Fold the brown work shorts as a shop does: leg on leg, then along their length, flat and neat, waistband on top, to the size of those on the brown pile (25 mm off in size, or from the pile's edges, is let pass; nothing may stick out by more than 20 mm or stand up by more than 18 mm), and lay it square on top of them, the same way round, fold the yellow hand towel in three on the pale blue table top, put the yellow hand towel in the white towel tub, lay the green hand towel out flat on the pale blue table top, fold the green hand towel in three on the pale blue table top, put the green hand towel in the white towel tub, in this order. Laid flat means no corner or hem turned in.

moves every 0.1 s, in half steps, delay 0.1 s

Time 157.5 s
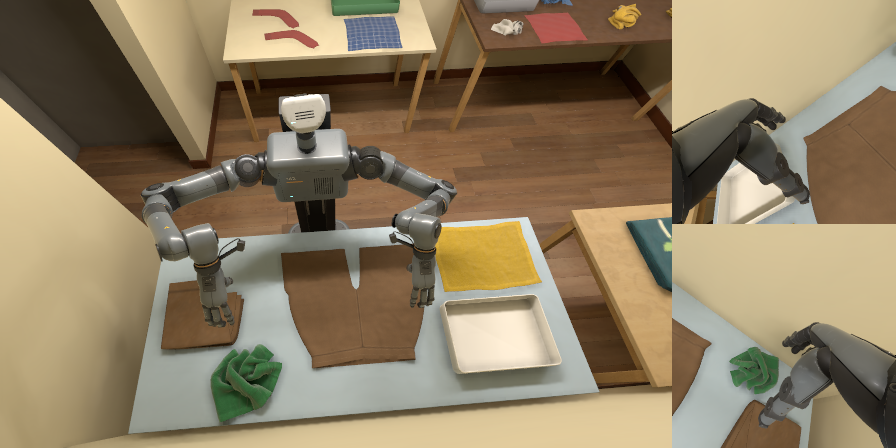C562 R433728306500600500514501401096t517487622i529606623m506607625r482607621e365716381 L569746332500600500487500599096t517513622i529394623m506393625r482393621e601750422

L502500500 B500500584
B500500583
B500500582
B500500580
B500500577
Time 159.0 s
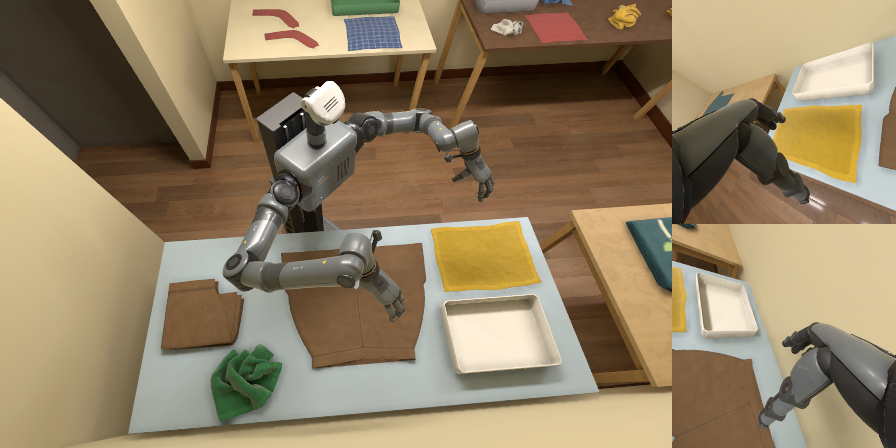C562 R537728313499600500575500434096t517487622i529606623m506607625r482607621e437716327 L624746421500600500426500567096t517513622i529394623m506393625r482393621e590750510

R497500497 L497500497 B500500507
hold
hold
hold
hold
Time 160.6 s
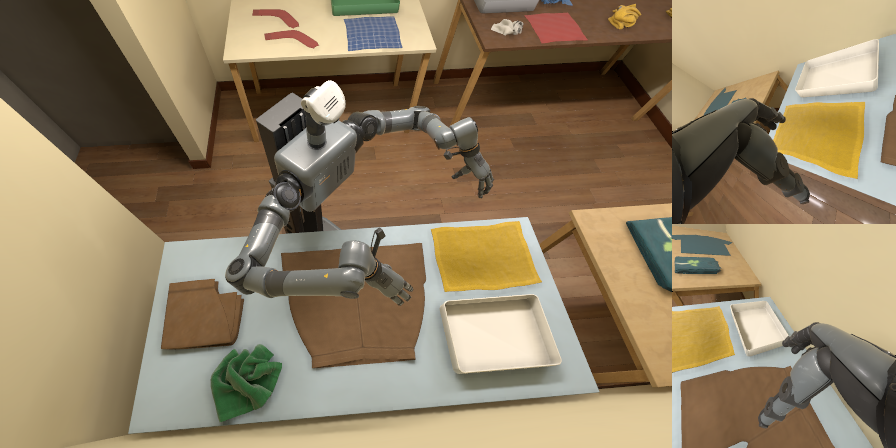C562 R544728328521588543572515433096t517487622i529606623m506607625r482607621e435722326 L624746422500600500425500566096t517513622i529394623m506393625r482393621e589750512

R511472542567514478500
R511462533573518478500e478524505
R507452524581522478500e473522508
R502440511589524480500e473528508
R496432491594526483500e475530509
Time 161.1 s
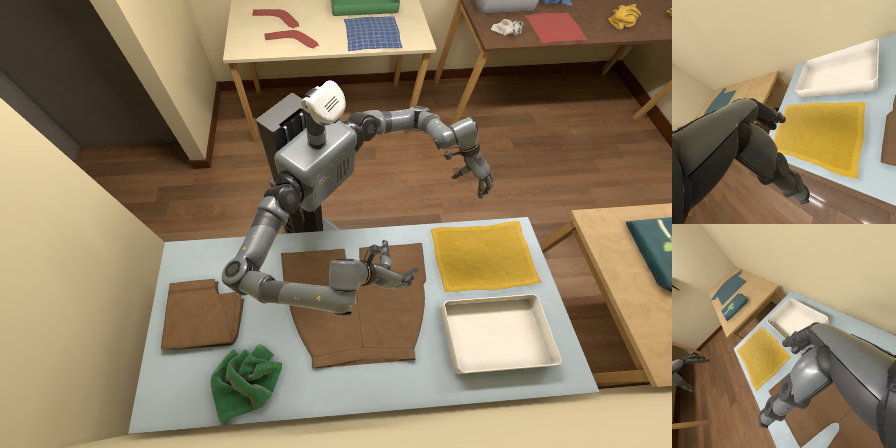C562 R547715337547534582567547442096t517487622i529606623m506607625r482607621e430729328 L624746422500600500425500566096t517513622i529394623m506393625r482393621e589750512

R492426472600528484500e470530514
R488418454611530483500e470532514
R485412441625530484500e470536516
R481416440633528484500e472538516
R478426446635522484500e473544518
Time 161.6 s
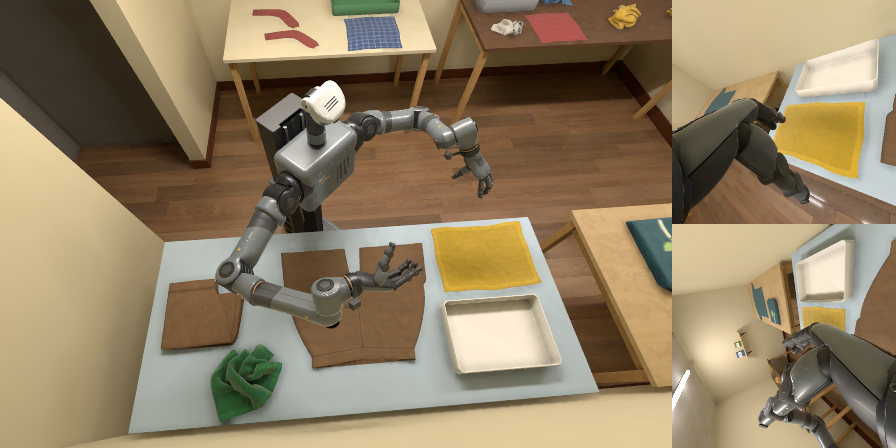C562 R544689324566444550566575496096t517487622i529606623m506607625r482607621e422737332 L624746422500600500425500566096t517513622i529394623m506393625r482393621e589750512

R471442448635516486500
R464462444635510486500
R456484443635506486500
R450508441637502485500
R449534447639500485500
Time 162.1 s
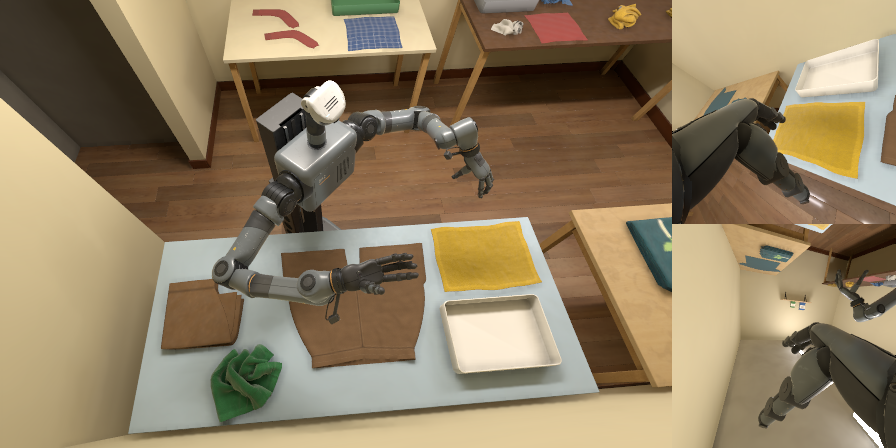C562 R533681304558434452576523561096t517487622i529606623m506607625r482607621e414748338 L624746422500600500425500566096t517513622i529394623m506393625r482393621e589750512

R446556457637498485500
R446574467635502484500
R446592469629508485500
R447612463619516493500
R447634453605522506500e474512531
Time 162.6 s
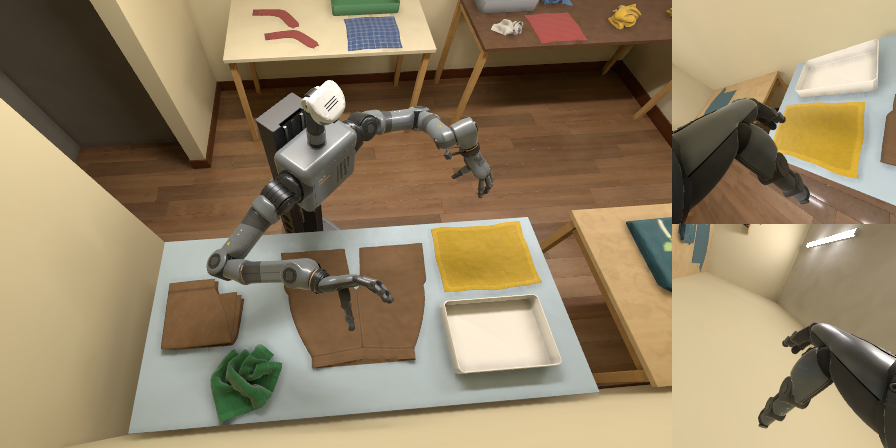C562 R518706292550519416576444532096t517487622i529606623m506607625r482607621e404756349 L624746422500600500425500566096t517513622i529394623m506393625r482393621e589750512

R448648449587524522500e485512521
R449652455572518533500e493510513
R450646470561510537500e494504509
R451636491555502537500e494500507
R455622510551494536500e497500503
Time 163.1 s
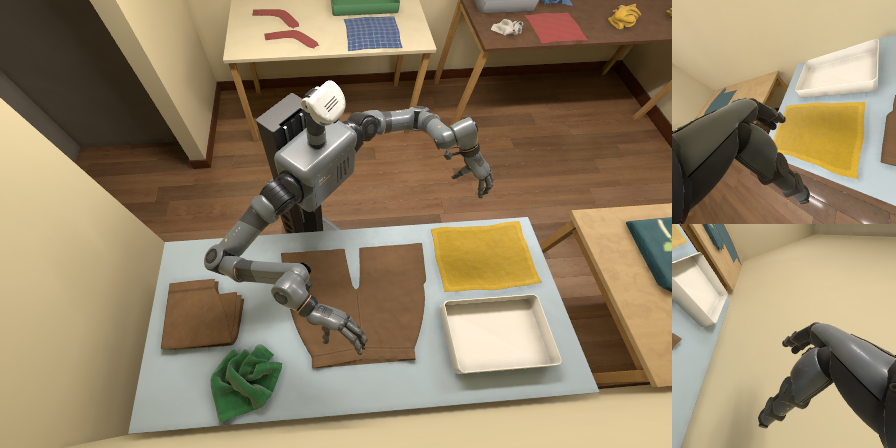C562 R503749284524580445592463486096t517487622i529606623m506607625r482607621e401759353 L624746422500600500425500566096t517513622i529394623m506393625r482393621e589750512

R458606523546490533500e500500502
R460590532543486528500e497500503
R463574535538482523500e498500501
R469558536532480520500
R471548534529480517500
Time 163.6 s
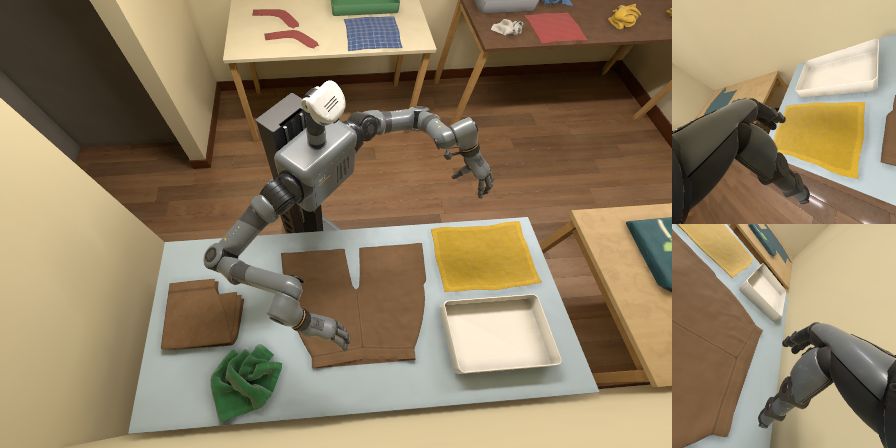C562 R492773293506598481599492492096t517487622i529606623m506607625r482607621e401759354 L624746422500600500425500566096t517513622i529394623m506393625r482393621e589750512

R476536531524480512500
R481526528519482508500
R484520523515486506500
R488514516512488503500
R493508511508492502500
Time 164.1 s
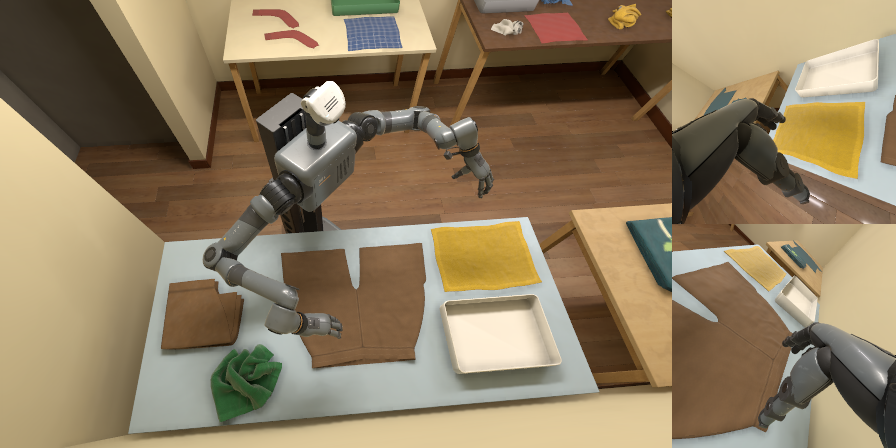C562 R487780301501600498600499507096t517487622i529606623m506607625r482607621e400759354 L624746422500600500425500566096t517513622i529394623m506393625r482393621e589750512

hold
R500500502
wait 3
L499500498
R500502498 L496502493500502500500
L491506486500506500500
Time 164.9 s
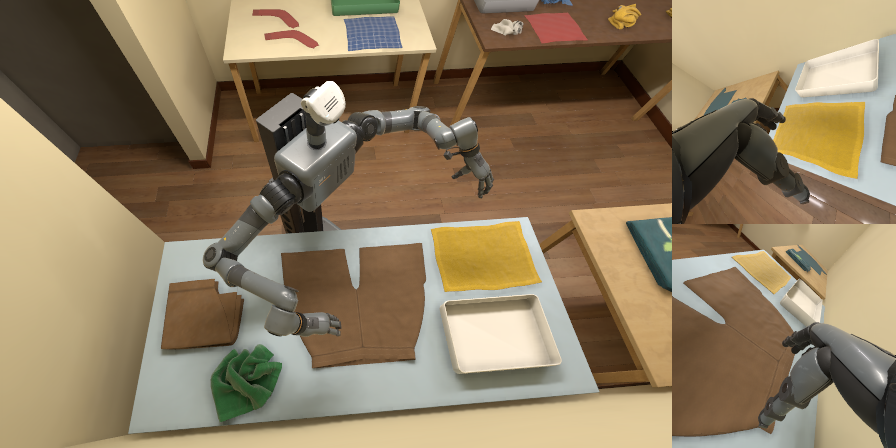C562 R486781302500600500600500508096t517487622i529606623m506607625r482607621e400759354 L624746422500600500425500566096t517513622i529394623m506393625r482393621e590750511

R500502498t500501500r500499500 L487510478500508500500t500499500r500501500
R499504496i500499500m500499500 L482512471500508500500i500501500m500501500
R499506496t500499500i500499500m500499500r500499500 L478514464500510500500t500501500i500501500m500501500r500502500
R499508496t500501500i500499500m500498500 L471516456500514500500t500499500i500501500m500502500r500501500
R499510494i500499501m500498500r500499500 L468520452498518500500i500501501m500502500r500501500
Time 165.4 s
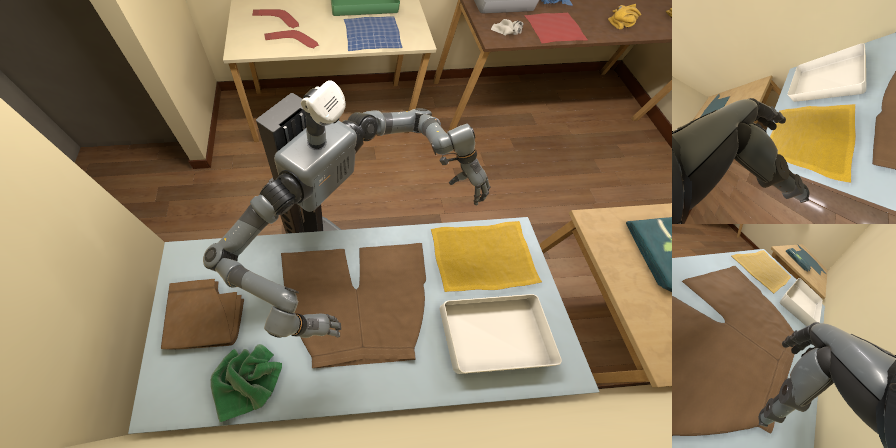C562 R486782301500600500600500508096t517488622i529605624m506606625r482606621e401759354 L619750414500600500431500572096t517512622i529395624m506394625r482395621e591751507

R499510494t500502501r500499500 L463524446498520500500t500498501r500501500
R499510494t500502501i500498501m500498500r500498500 L457526439500522500500t500498501i500502501m500502500r500502500
R498512491 L452528433500524500500
R498514489t500502501i500498501m500498500r500498500 L447532428500526500500t500497501i500503501m500503500r500502500
R498514489m500498500r500498500 L439536426500528502500m500502500
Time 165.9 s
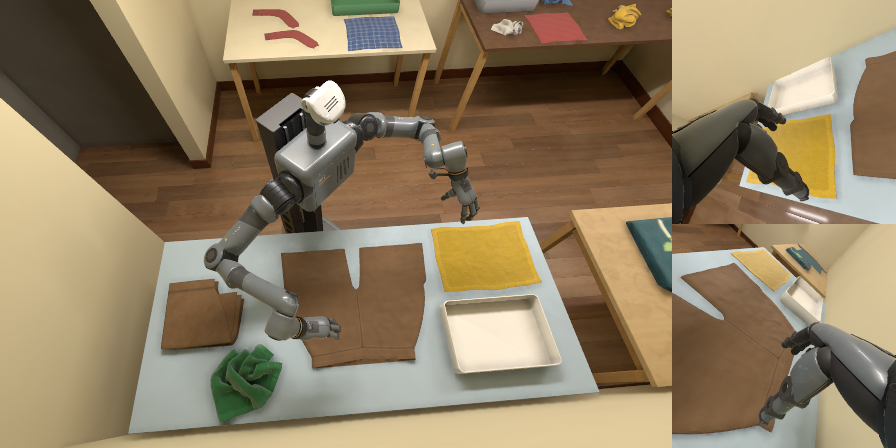C562 R486785299500600500600500508096t517490623i529603625m506604625r482603621e401759354 L607757398501600500447500585096t517509623i529397625m506397624r482397621e594755496

R498514489t500502501i500498500m500497500r500498500 L435536425498530501500t500498500i500502500m500503500r500502500
R500514490t500506502i500497501r500498500 L432536429498530500500t500497501i500501500m500501500r500502500
R500514490t500501500i500499500m500498500r500498500 L429536434500530500500t500489502i500505501m500504500r500503500
R499516487t500503500i500498500r500498500 L427536442500532500500t499499500i500501500m500501500
R499516487t500512502i499492501m500495500r500497500 L426536446498532501500t500493501i500503501m500502500r500503500
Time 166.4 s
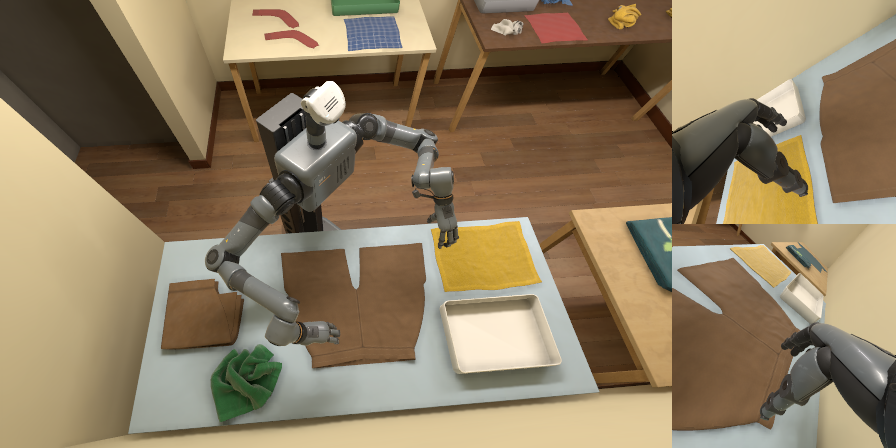C562 R486789296500600500600500508088t517495624i528599626m506600624r483600621e402760353 L589766379500600501473499596084t517502625i528402626m506401624r483400621e594760481

R498516489t499501500i500501499m500498500 L424536456498532501500t500503499i500499499m500502500
R498516491t499499499i500504498m500497500r500497500 L424536464500532500500t499500500i500499500r500503500
R498514489500500500500i501507497m500499500 L422536472500532500500t500490501i500505501m500504500
R499514487t500500499i501505497m500498500r500497500 L419536477500534502500t500499499i500502499r500503500
R498514489 L418534481498536501500i500501499
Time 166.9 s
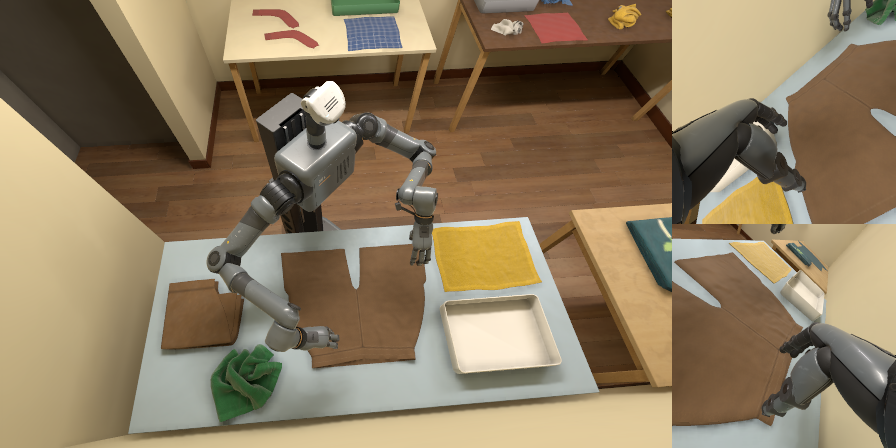C562 R485793293500600500600500508081t517497624i528594627m506596624r483596621e404761352 L568777368500600500504500600076t517497625i528405626m506404624r483404621e591765472

R498514489t500503500i500502498m500497500r500498500 L418534483498536500500t500503498i500499498m500502500r500503500
R498516489t500502500i500498499m500498500 L413532484500536500500t500501500i500499500m500501500
R500516490t500508501i500496501m500498500r500498500 L411532484500536500500t500491501i500505501m500504500r500503500
R499516487t500517501i499491501m500495500r500498500 L411534486500536502500t500498500i500503500m500502500
R499514487t500501500i500496500m500497500r500497500 L413534486500536502500t500498500i500501500m500501500r500503500
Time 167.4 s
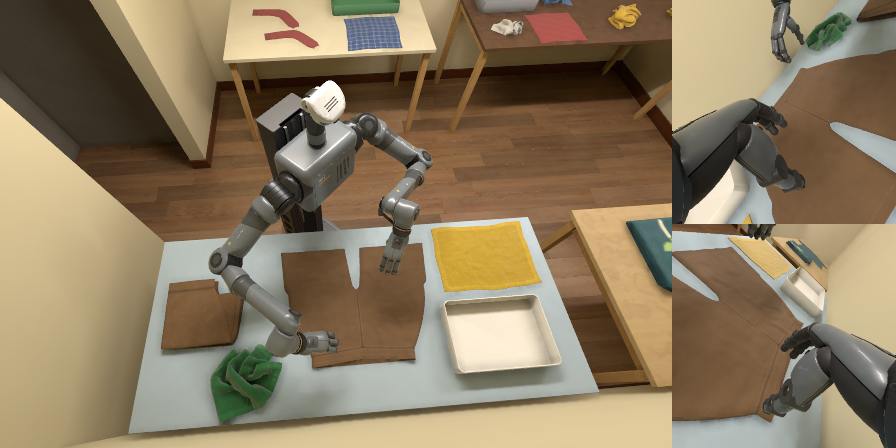C562 R485798290500600500600500508074t517504624i528594625m506593624r483593621e405762351 L544786364501600500538500593072t517496624i528407625m506408624r483408621e587768463

R498514489t500502500i500497500m500498500 L411532486500536500500t500488500i500506500m500504500
R500516492t500494499i500502499m500499500r500498500 L409532487500536500500t500499500i500503500m500503500r500503500
R500516490t500498500i500501500r500498500 L410532489500536502500i500503499
R498516489t500505500i500497500m500497500r500497500 L410530489500536502500t500500499i500500499m500501500r500503500
R498514489t500499500i500499500m500499500 L410530489500536500500t501489499i500505500m500504500
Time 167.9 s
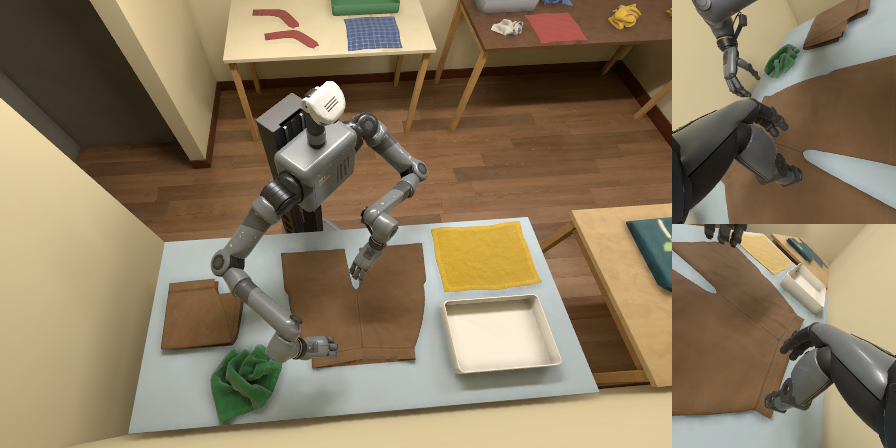C562 R485802286500600500600500508068t517505624i528590625m506590624r484590621e407763350 L519795360500600500567500574065t517493624i527411625m506411624r484412621e580770450

R498514489t500507500i500495500m500498500r500497500 L410532491500536500500t500499499i500503500m500503500r500502500
R499514487t500498499i500499500m500498500 L409530493500536502500t500503500
R498516489t500503500i500498500r500497500 L410530500498536501500t499505500i500501500m500502500r500502500
R498516489t501513499i499492500m500494500 L410530508498534500500i500501500
R500514490t500499500i500501500m500499500r500497500 L408528516500534500500t500499500i500502500m500502500r500503500
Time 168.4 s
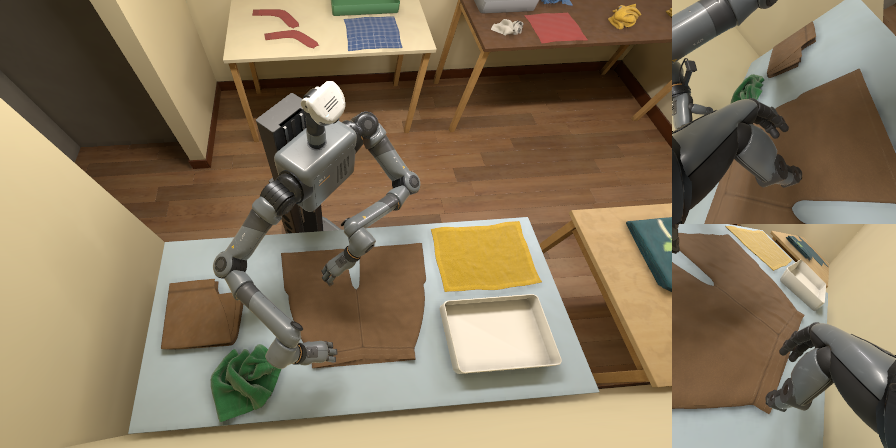C562 R484806283500600500600500508060t517510624i527586625m506587624r484586621e409764349 L495804359500600500588500547059t517491624i527415625m506415624r484415621e569771437

R500514490t500505500i500497500m500497500 L408526526500536502500t500496500i500502500r500502500
R498514489t500495500i500500499r500498500 L410528533500534502500t500498500i500502500m500502500r500502500
R498514489i500498500 L413526537500532500500t500495500i500504500m500502500
R500512492t500498500i500499500m500498500r500498500 L419522539500530500500t500499500i500502500m500502500r500502500e466490470
R500512492m500499500 L425520538500528502500t500496500i500502500e478470464
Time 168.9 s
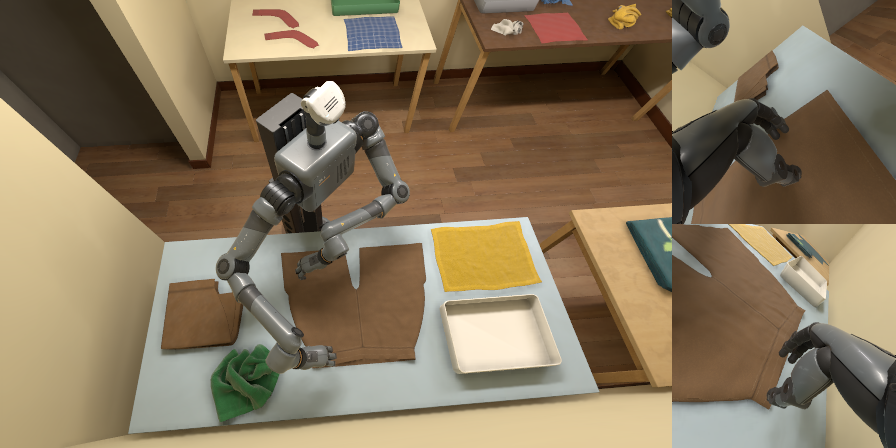C562 R484810280500600500600500508054t517512624i527583625m506583625r484583621e411765348 L470811367501600500599499516052t517487624i527419625m506418625r484417621e558771428

R500512492r500498500 L434520536500526502500t500501500e482456461
R499510494t500504500i500498500m500499500 L441516534500522500500t500501500m500501500e482452461
R499508494t500501500 L448514529500518500500t500501500r500501500e480454463
R499506496t500504500i500497500m500498500 L455512526500516502500m500501500e479460468
R501506496t500499500i500499500r500499500 L462510524500514502500e477470476
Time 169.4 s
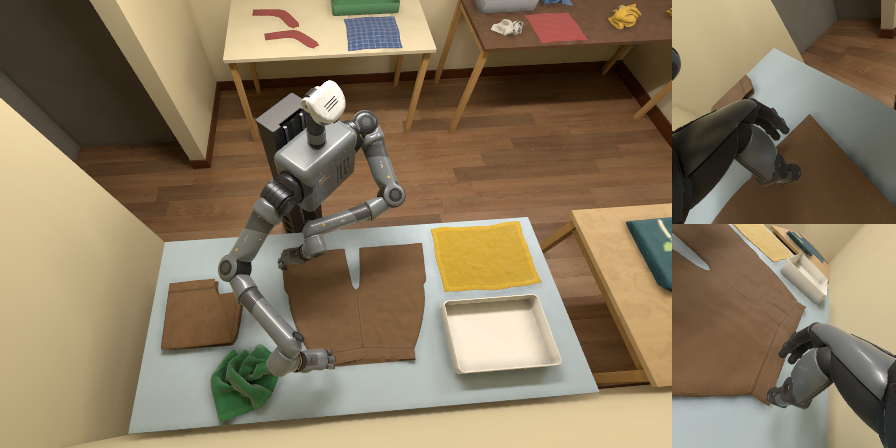C562 R484813278500600500600500508051t517514624i527580625m506581625r484581621e413766347 L454816376501600500600499495051t517487624i527420625m506419625r484419621e553759417

R501504496 L469508518500512500500e479484485
R500502498 L476506515500510500500
R500502500 L485502511
R500500500 L490500506500502500500
R500500500
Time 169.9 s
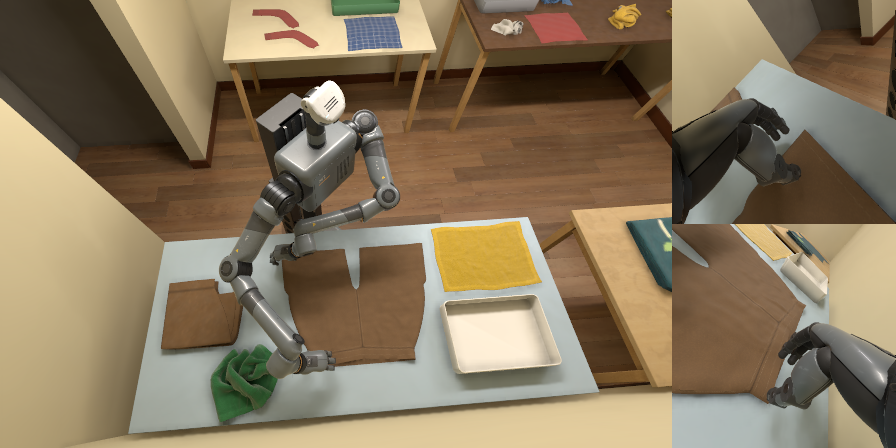C562 R484814278500600500600500508050t517513624i527580625m506580625r484580621e413766347 L447818380500600500599500486051t517487624i527420625m506419625r484419621e548757415

L500500500
hold
hold
R500506500 L500504500
R500514502 L498510501
R498522501 L496516501
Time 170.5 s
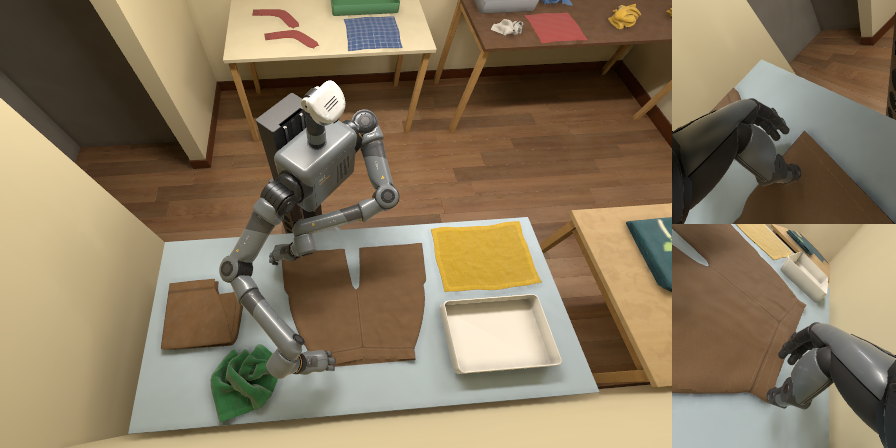C562 R484816278500600500600500508050t517513624i527580625m506580625r484580621e413766347 L446819380500600500599500486051t517487624i527420625m506419625r484419621e548757415

R498526501 L496518501500502502500
R498528501502500500500 L496520501
R500528502 L498520501
R500524502 L498516501
R500516500 L498512501
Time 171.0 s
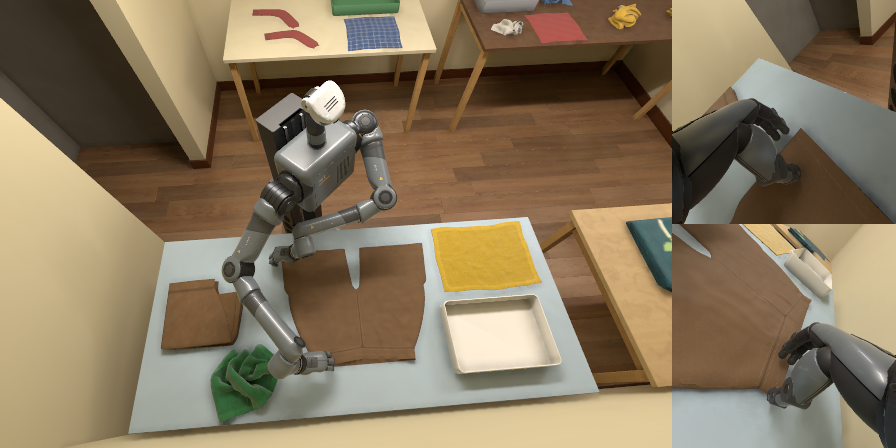C562 R483823278500600501600500508050t517513624i527580625m506580625r484580621e415769348 L445824381500600500599500485051t517487624i527420625m506419625r484419621e546759415

hold
R500502500
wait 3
R500502502 L500502500
R500504502 L500506500
R500506500 L500506500
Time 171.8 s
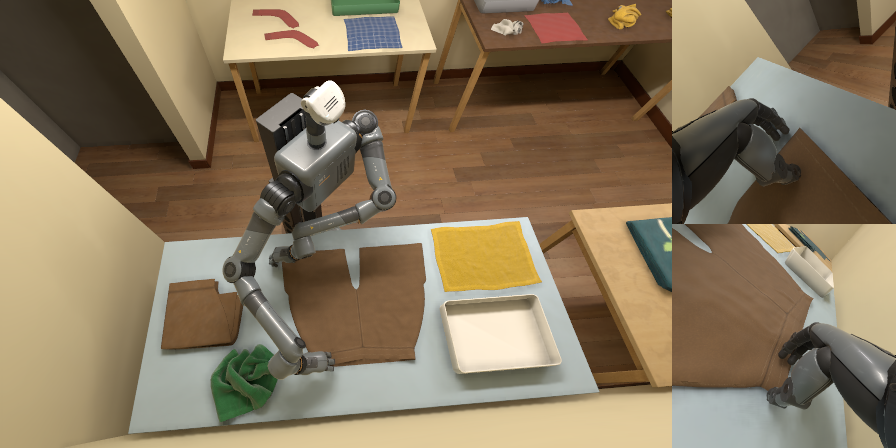C562 R483825278500600501600500508050t517513624i527580625m506580625r484580621e415769348 L445825381500600500599500485051t517487624i527420625m506419625r484419621e546760416

R500506500 L500506500
R500506500 L500506500
R500506500 L500506502
R502506500 L500506502
R502506500 L501506502t500499500
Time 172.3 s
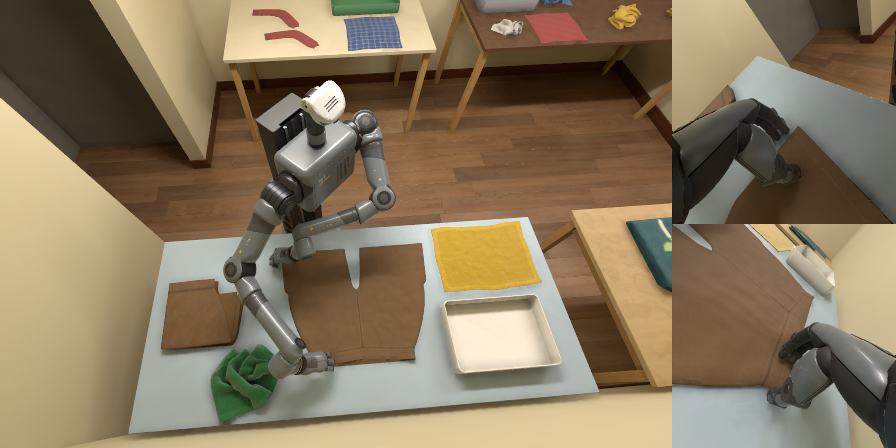C562 R483826278500600501600500508050t517513624i527580625m506580625r484580621e416770348 L445827380499600500599500485051t517487623i527420625m506419625r484419621e545760416

R500506500 L502506500
R498506500
R500506500 L500506500500500500500
R500508500
L502506500t501498500
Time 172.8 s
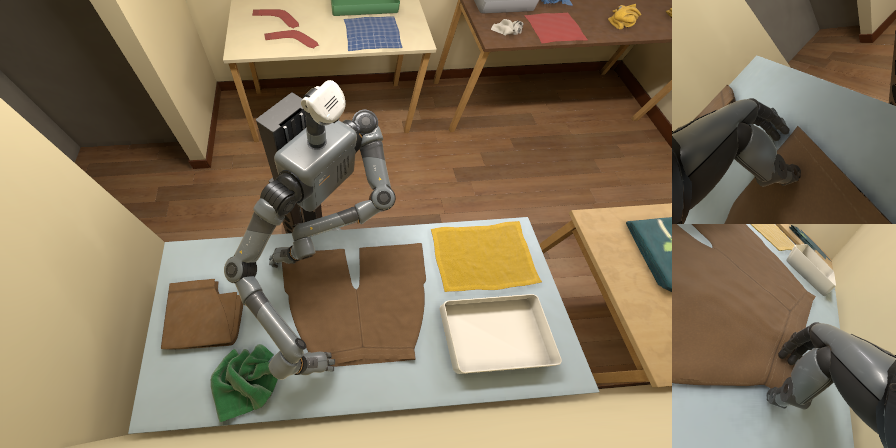C562 R483828278500600501600500508050t517513624i526579625m506580624r484580621e416770348 L445827381500600500599500485051t516488623i527420625m506419625r484419621e545760416

R498508500i500501500
hold
Rm500501501
Ri500502500
Lt502498501
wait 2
R500508500t500503499i500499500m500499500r500495500 Lt501497500i500501500m500501500r500505500
R502508500t500511499i500494500m500497500r501494500 L504506499t501490499i500505500m500503500r501506500
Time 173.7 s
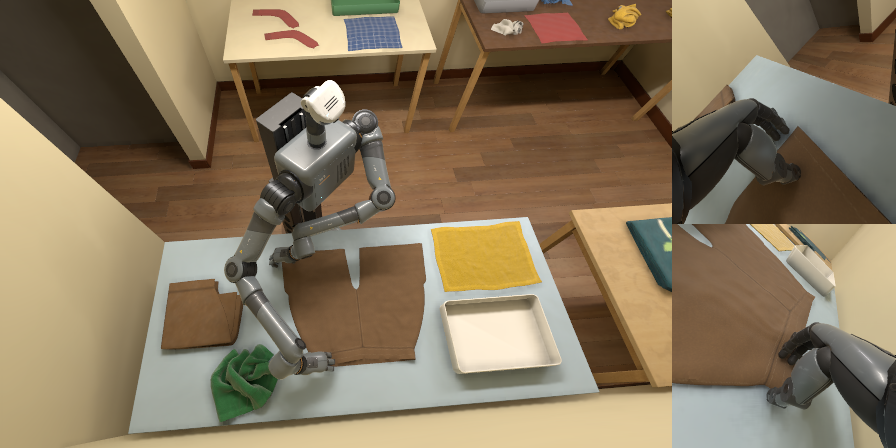C562 R483828278501600500600499508049t517514624i526579624m506579624r485579621e416771348 L445827381500600499599500485051t516487624i527420625m506420625r484420621e545760416

R502506500t501521497i499489499m500494499r501494500 Lt501496500i500504500m500504500r500503500
R502506500t502530493i499483497m500490498r500496500 L504506499t501489499i500505500r500503500
R502508500t502525492i499483496m500490498r500495500 L504504499t500498500i500502500r500501500
R502506499t501510497i499489498m500493500r501493500 L504504501t501494500i500503500m500502500r500504500
Rt500499501i500496500 L504504501t502484497i499509499m500506499r500505500
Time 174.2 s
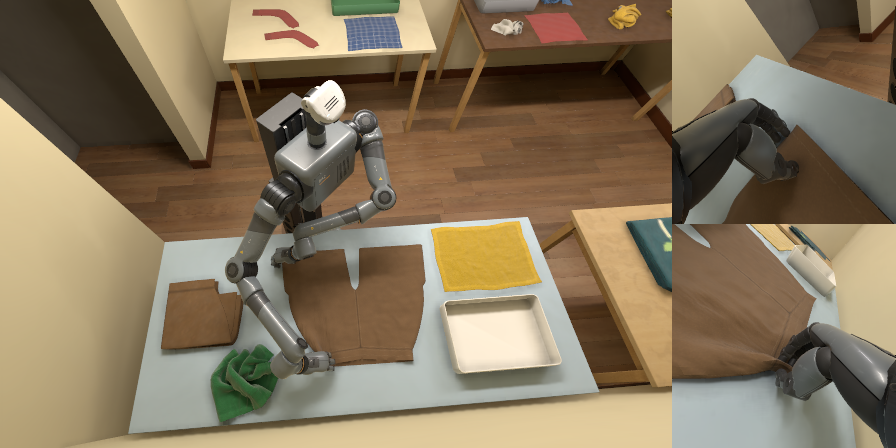C562 R485828278500600501600499508005t519543617i525563622m506567622r485570621e417771348 L446827380500600499599500485040t516481624i526426625m506424625r485426621e546760416

R500504498t499490504i500502502m500502502r500499500 L506506499t503472493i499516497m500509498
R502506499t498484505i501507502m500504502r500503500 Lt504469490i499517496m500511498r500505500
Rt498483504i501508502r500504500 L504502499t503481494m500508499r501506500
R504508501m500502502r500501500 L504502499t501496499i500504499r501507500
R506508501t500495501m500502502r500499500 L504504499t500502502i500502500m500503500r501506500
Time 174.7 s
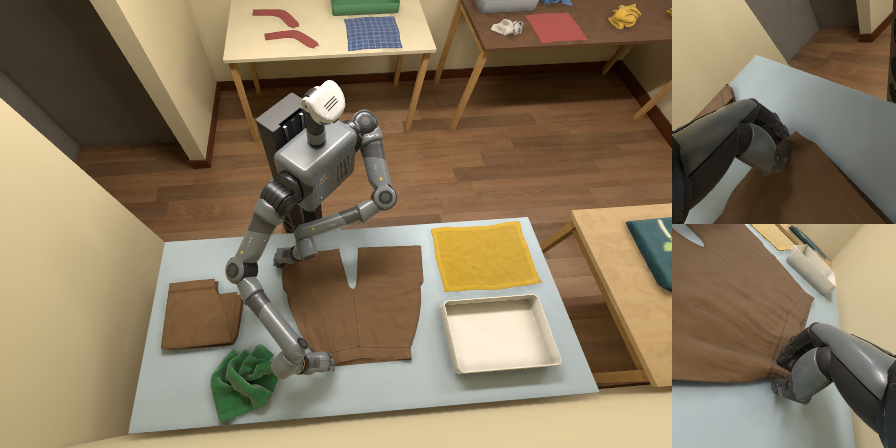C562 R485828278500600501600499508026t517524623i525566624m506568624r485571621e417771348 L447827380500600500599500485003t518457619i525440622m506435623r486435621e547760416

Rt500503500i500502501m500501501r500495500 L504504499t500503502i500501501m500502500r500503500
R506508499t501510499i500499500m500501500r501494500 L507506497t500508503i500498502m500500501r500499500
R506506499t501518496i500494499m500498499 L507506497t500511504i500496502m500499501r500497500
R506506499t502525492i499489497m500495499r500497500 L509506498t499511503i500495501r500497500
R506506499t503527489i499486496m500493498r500498500 L509506498t499507502i500497501m500501501r500500499
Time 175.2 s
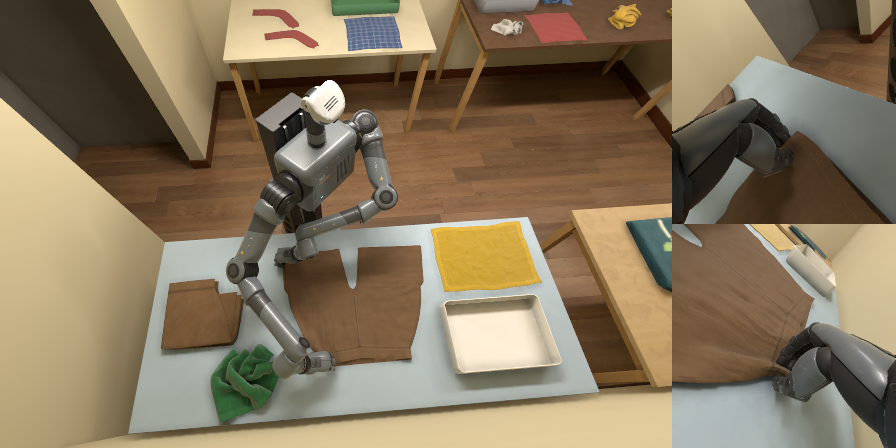C562 R487828279500600501600500508006t518540620i525561623m506565623r486564621e418771348 L448827380499600500599501485013t517466622i525438624m506435624r486435621e548761417

Ri499488496m500494498r500497500 L509508498t499506502i500498501r500501500
R502506500t503519492i499488496m500494499r500497500 L507506497t500503501i500498500m500499500r500504500
L509506498t501493498i500504499m500502499r501506500
R504508499t503520491i499486495m500493498r500498500 Lt502481494i499511497m500506498
R506508499t503521490i499485495m500492498r500497500 L509506498t504472488i499517494m500509496
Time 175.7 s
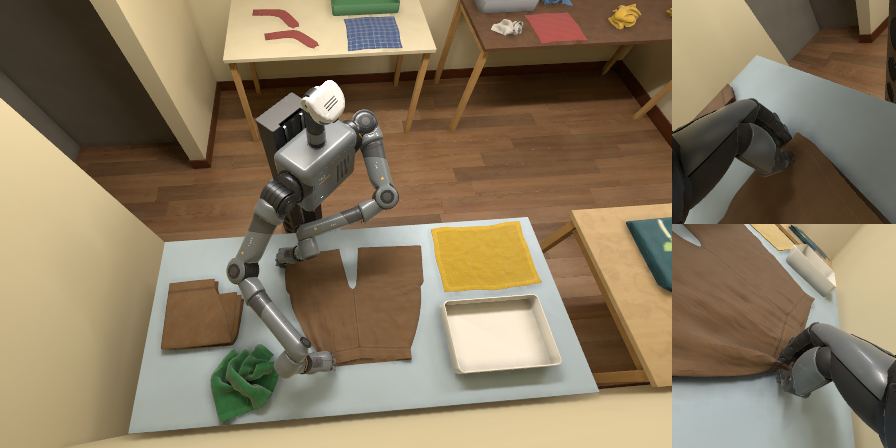C562 R488828278500600500600500508002t518543620i525561623m506562623r486560621e418771347 L449827380500600500599500485005t517461621i525440623m506438624r486441621e549760417

Ri499484495 L507504497t503476489i499514495m500508497
Ri499484494m500492497 L505504497t504478489i499514494m500508497r500501500
R500508500t503522489i499484494m500491497r500498500 Lr500501500
Rt503523489i499483494 Lt504478489i499515494r500502500
R500506500 L502506499i499516494m500508497r500502500
hold
R500508500t503524488r500499500
Ri499483493m500491496 Lt504477489m500508497r500501500
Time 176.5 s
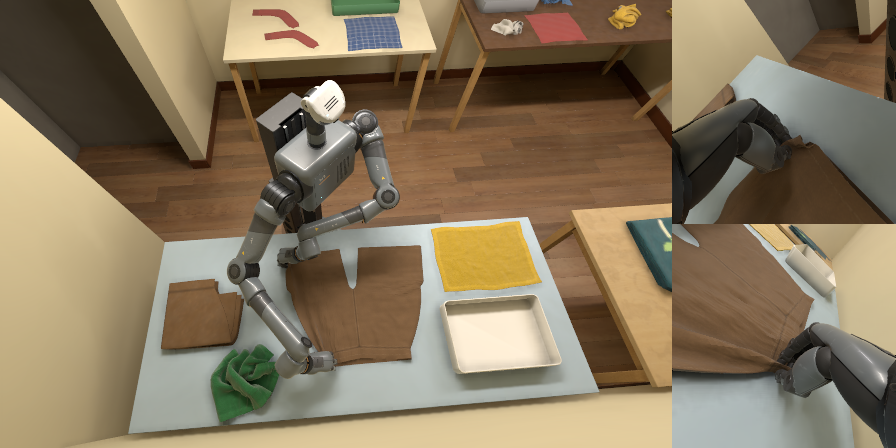C562 R488828279500600500600500508002t518542621i525560624m506561624r487556621e418771347 L450827380499600500599501485000t517457621i525441624m506440624r487444621e549760417

hold
Li499517494r500501500
Lm500509496r500501500
Lr500502500
L502506499t504476488i499517493
R502506500 L505502497
R502502500 L505496497
R504498501 L507488497i499518493m500509497
R508492502 L510480500500498500500
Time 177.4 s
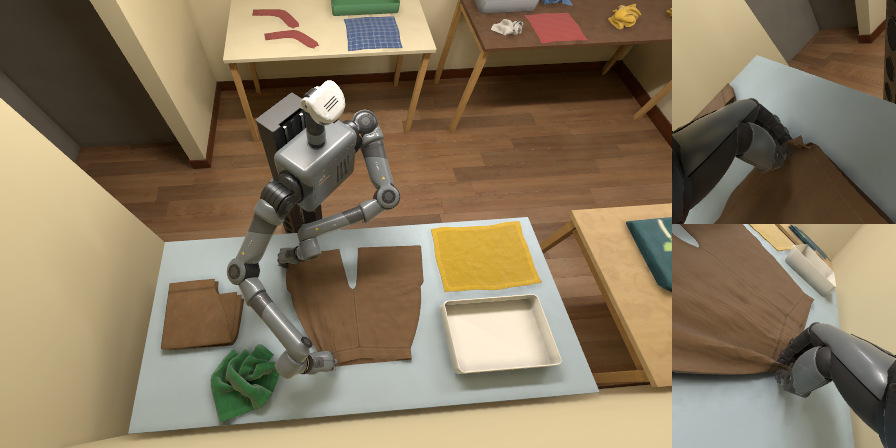C562 R489827279500600501600500508002t518542621i525560624m506561624r487556621e418771347 L451826380500600500599500485000t517457621i525441624m506441624r487446621e550760417

R510484500498502501500 L512472501
R510478500 L516466502500498498500t504475487m500510496r500501500
R510476500 L518460502500498498500
R514474501 L520456501i499518492e527468498
R516474502500502500500 L524452502500496500500r500501500e531464499
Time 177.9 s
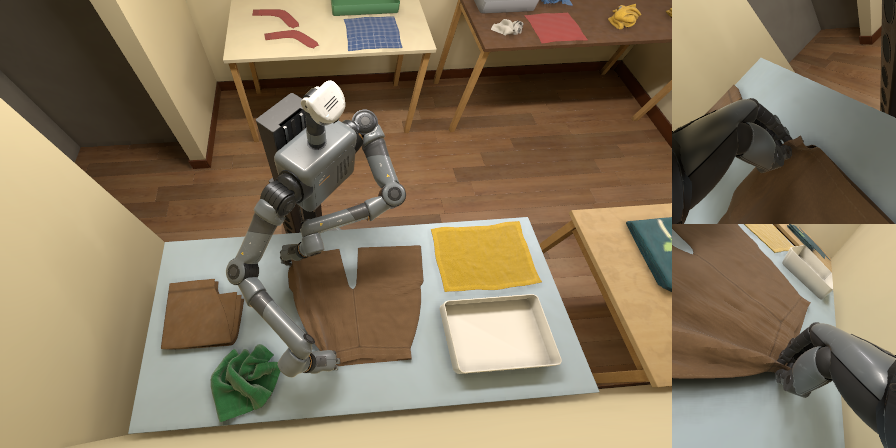C562 R492822279499600500600501507002t518542621i525560624m506561624r487556621e418770346 L455816380500600500599500487000t517457621i525442624m506442624r487446621e556755417

R518472502 L530450503e534468504
R520470503500502500500 L534446504500496500500
R522470501 L538446503
R524472502500502500500 L542446504500496500500
R524474502 L544448504
